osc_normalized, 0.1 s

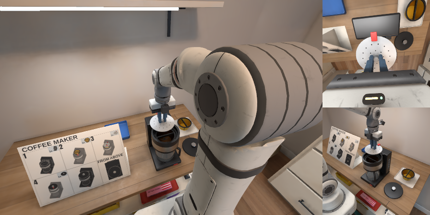R 435 -18 299, 0 0 -100, 3 -100 0, 15. Base. Camera 5 124 731, 75 -24 -62, -30 -95 0

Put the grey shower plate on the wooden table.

[0.132, 0.046, 0.026, 0.000, 0.000, 0.000, 1.00, 0.000, 0.000, 0.000]
